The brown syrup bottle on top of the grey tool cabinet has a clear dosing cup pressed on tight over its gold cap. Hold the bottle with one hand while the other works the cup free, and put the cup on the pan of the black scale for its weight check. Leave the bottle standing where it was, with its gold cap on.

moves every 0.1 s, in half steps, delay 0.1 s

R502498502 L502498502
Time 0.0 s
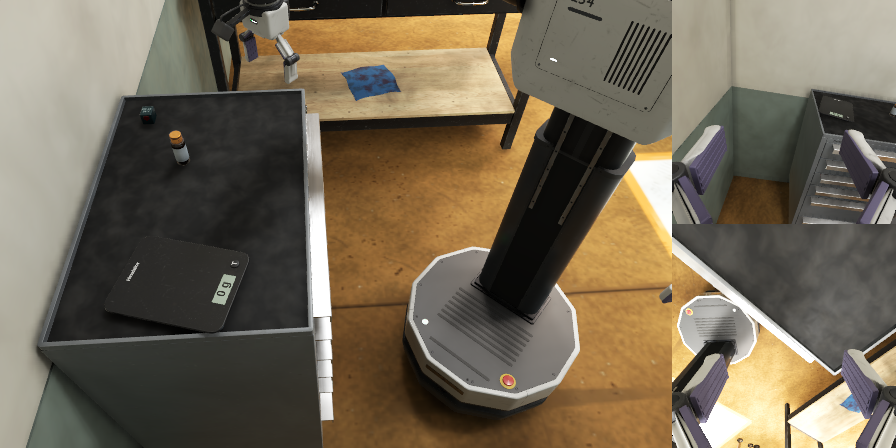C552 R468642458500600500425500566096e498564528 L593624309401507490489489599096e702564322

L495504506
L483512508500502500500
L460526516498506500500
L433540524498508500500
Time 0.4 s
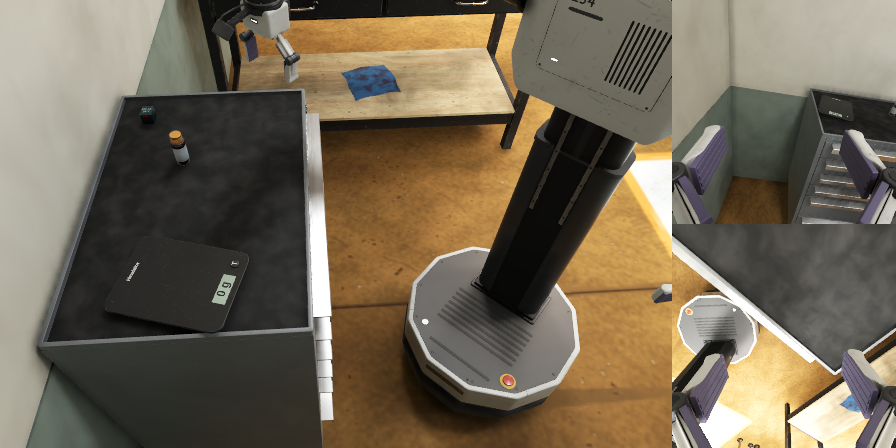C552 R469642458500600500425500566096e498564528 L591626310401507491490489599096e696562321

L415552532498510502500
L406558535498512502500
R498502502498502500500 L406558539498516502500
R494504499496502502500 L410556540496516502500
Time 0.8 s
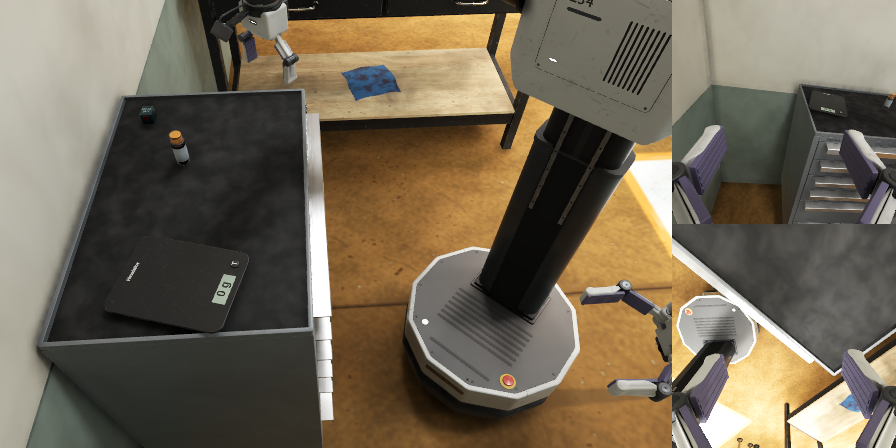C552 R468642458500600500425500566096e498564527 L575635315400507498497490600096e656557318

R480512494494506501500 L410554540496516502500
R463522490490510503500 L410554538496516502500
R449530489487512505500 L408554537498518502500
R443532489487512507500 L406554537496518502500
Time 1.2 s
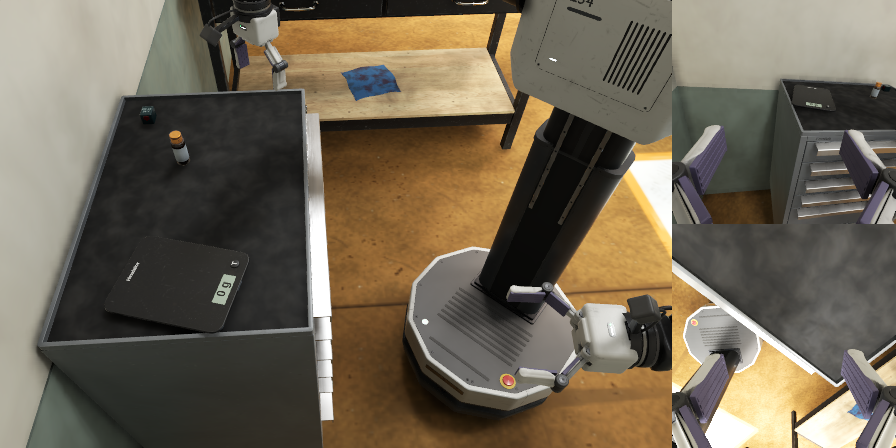C552 R463645457499600496427502569096e497564526 L556646323401506510510493599096e623566324

R440532492489512509500 L404552537496518502500
R440530494489512511460 L406548535496518502460
R440528498489512513460 L408546537496518502460
R440526500491510513460 L408544537496516502460
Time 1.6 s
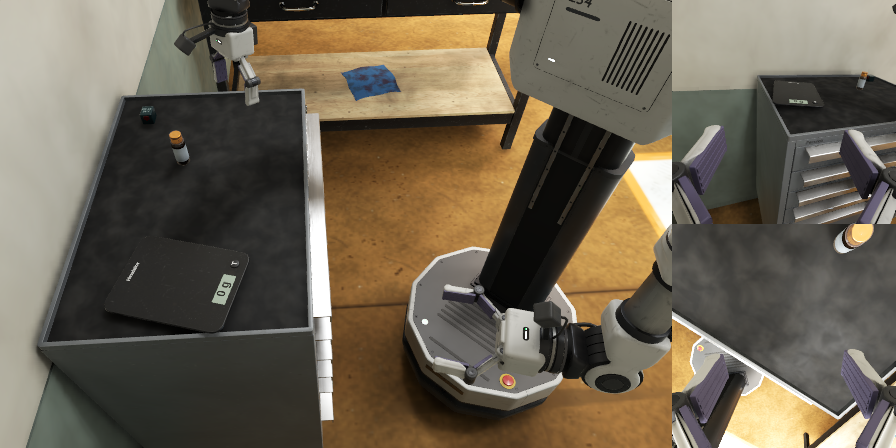C552 R449653455493599488434504575092e494566522 L533659332403505526525495597093e603579334

R439526504491510513463 L406544537496514502467
R439526506491510515500 L404540537496514500500
R437526508492510517500 L404536539496514500500
R439524510494508518500 L404530539496512500500
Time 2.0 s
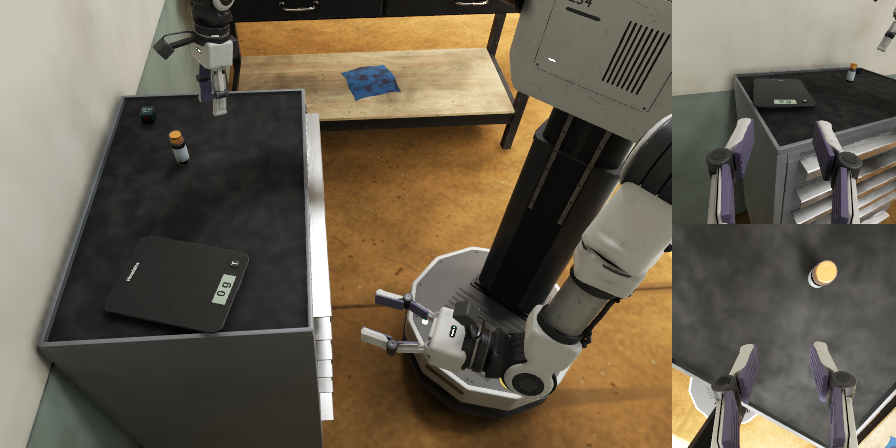C552 R436659455483597483439504579048e491568518 L513668341407505537537498593053e591593343

R447518511494506516500 L416524534496508500500
R457514512495504514500 L431514528496506500500
R469508511497504510500 L450506517
R481504506497504508500 L469500509498500500500
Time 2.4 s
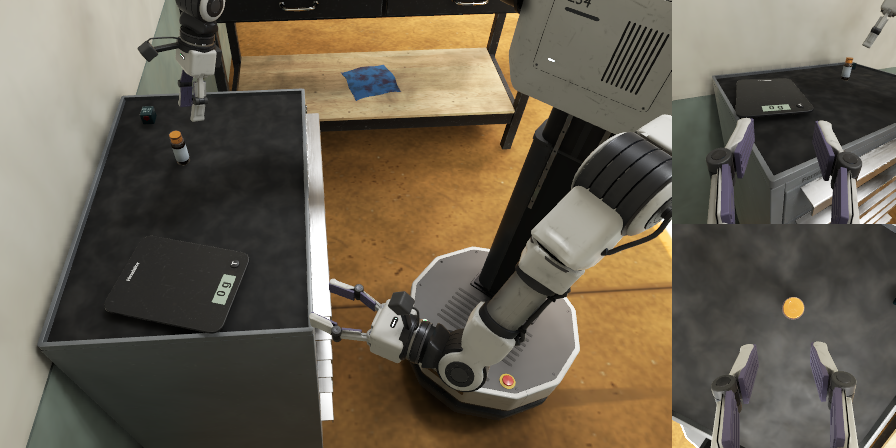C552 R424664458474594480442501581048e489570515 L495673349410505544544499590053e586606350

R494500503 L486498501
hold
hold
hold
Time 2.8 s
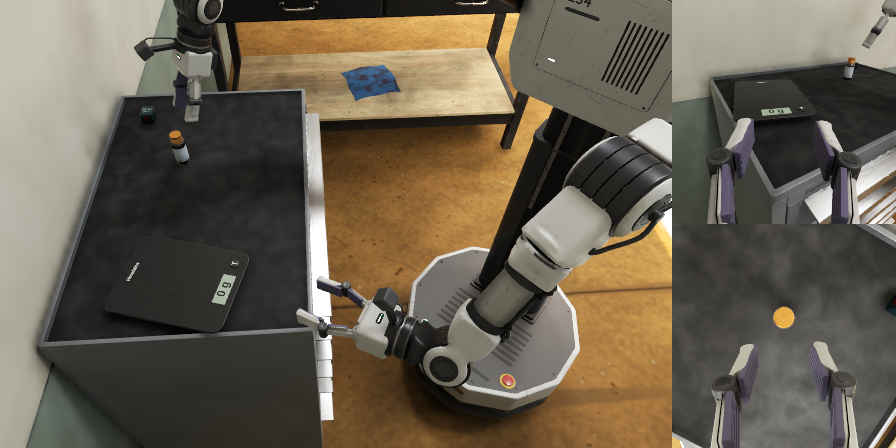C552 R422664458471594479443501582048e488571514 L492673350410505544544500590053e585610352

hold
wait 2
R508494501 L506496501
R510494501 L508496499
R510494503
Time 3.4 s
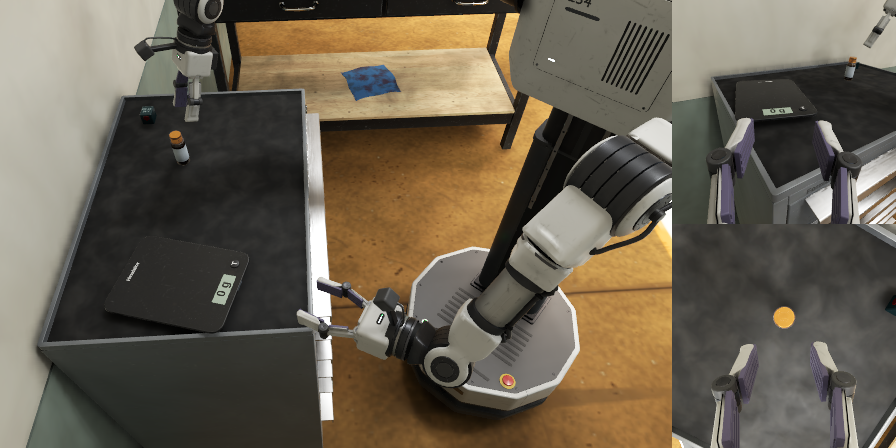C552 R422664458471594479443501582048e488571514 L492673349410506544544500590053e585609352

hold
hold
hold
R500508498
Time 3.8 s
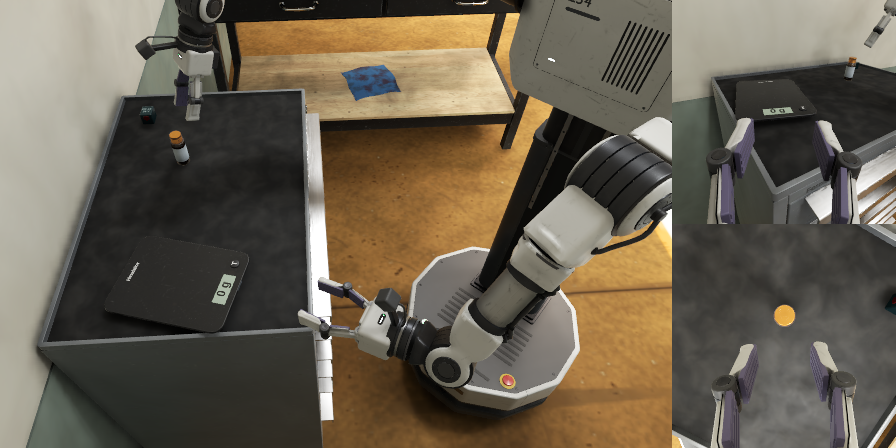C552 R423664458471594479443501582048e488571515 L492673349410506544544500590053e585609352

R493520493
R483542488502500502500
R479560484
R479566484
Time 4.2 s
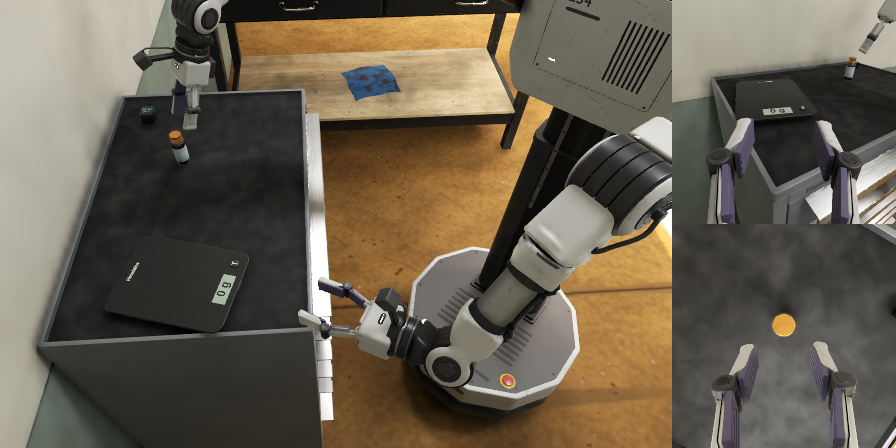C552 R420668457471594480443500582048e486571508 L493673349410506544544500590053e585609352

R483560486
R491544491 L504496502
R496530496
R500514498
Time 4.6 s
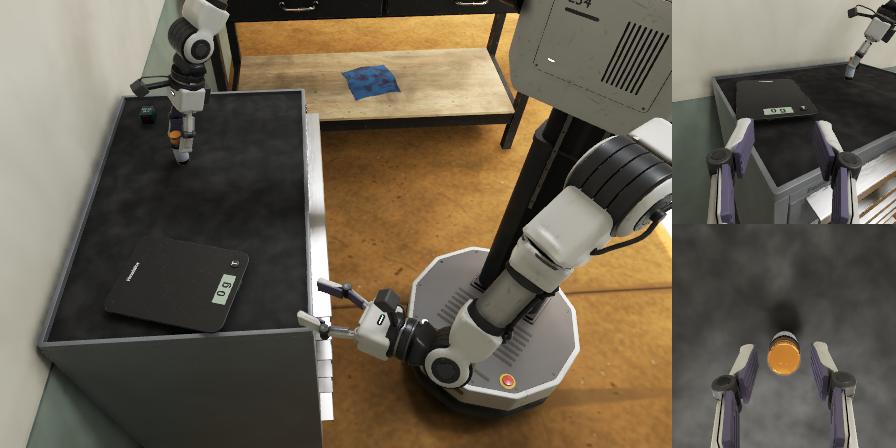C552 R416681454471594480443500582048e482575494 L492673349410506544544500590053e585609352

R504506500
hold
hold
hold
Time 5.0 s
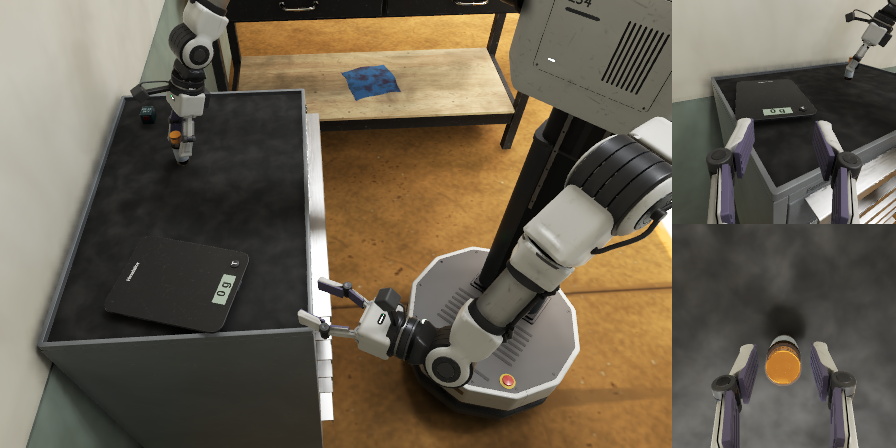C552 R415684453471594480443500582048e481577491 L492673349410506544544500590053e585609352

R506496501500498500475
hold
hold
hold
hold
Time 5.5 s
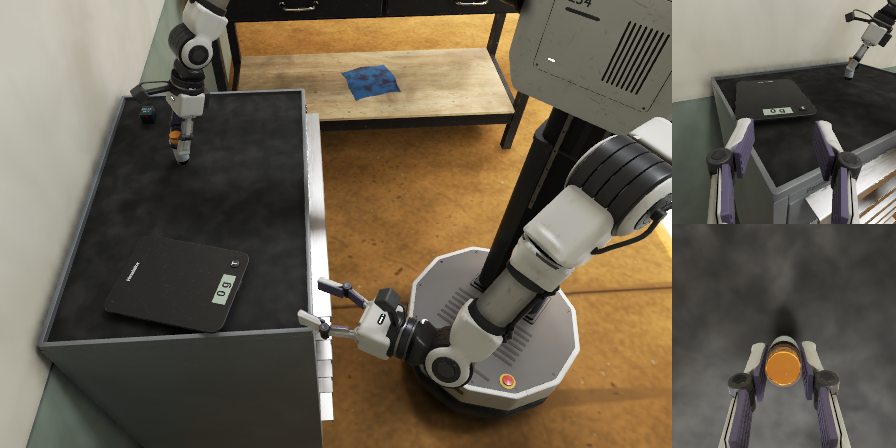C552 R415684453471594480442500582028e481577491 L492673349410506544544500590053e585609352

R506494501500502500492
hold
hold
hold
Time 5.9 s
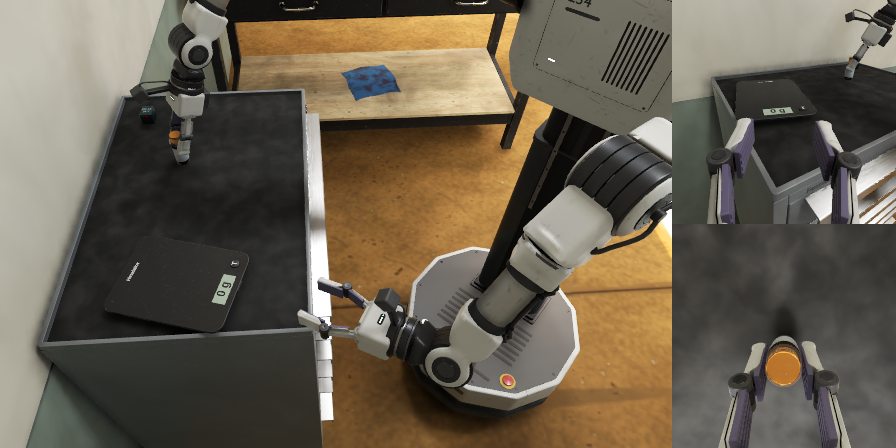C552 R415684453471594480443500582028e481577491 L492673349410506544544500590053e585609352

hold
hold
R508494503
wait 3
R506484501
R506468501
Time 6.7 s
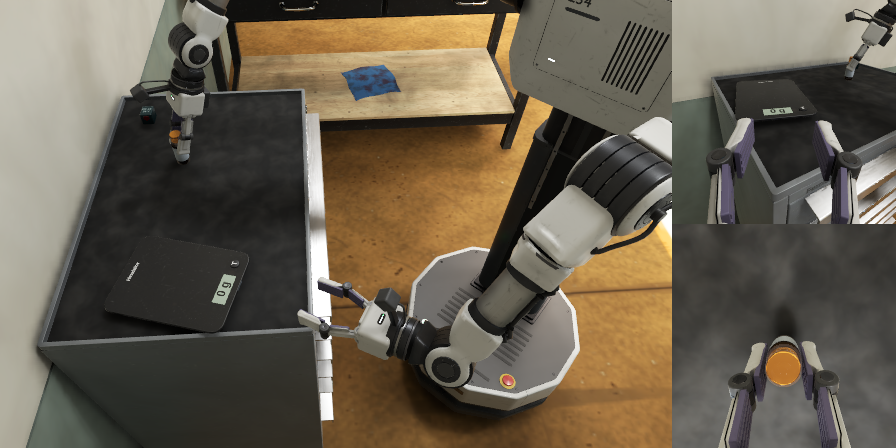C552 R415684453471594480443500582028e481577492 L492673349410506544544500590053e585609352

R508442501
R510420497
R524412476
R541422448500498500500
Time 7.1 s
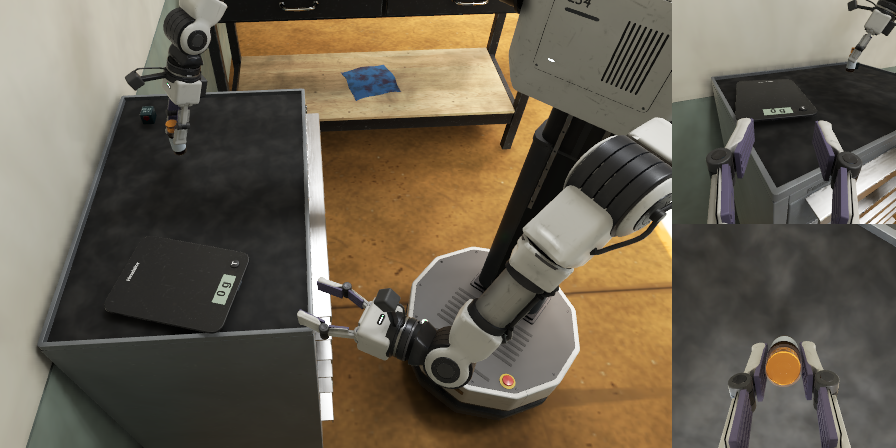C552 R415674453471594480443500582028e483572497 L492673349410506544544500590053e585609352

R556448421500494500500
R563474406500492500500
R568492400500490500500
R568498400500486500500
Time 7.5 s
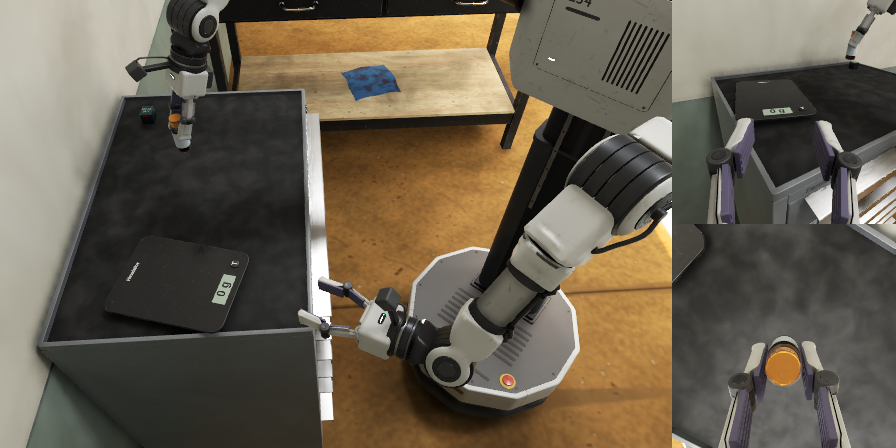C552 R424663439471593479441499581028e486562490 L493673349410506544544500590053e585609352

R568498402498484500500
R570496400498484500500
R572498400498484500500
R570498398498484500500
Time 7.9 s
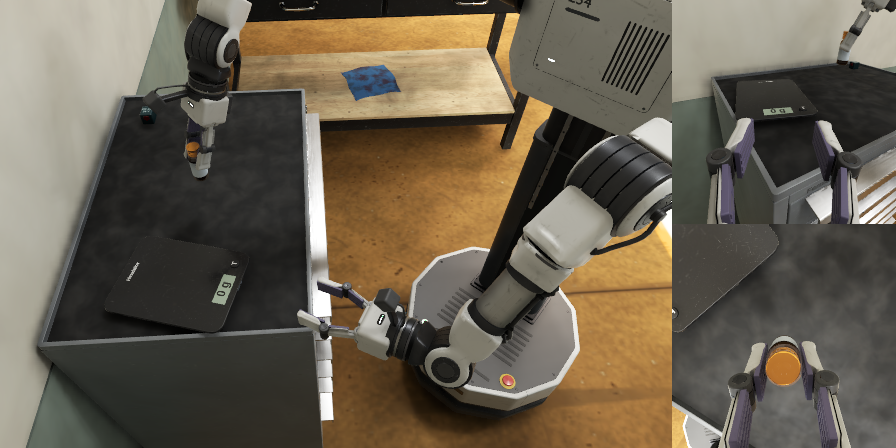C552 R437663418473594477433499575028e490555471 L492673349410506544544500590053e585609352

R570500400498482498500
R568498400498482498500
R568498402498482500500
R568498400498482500500
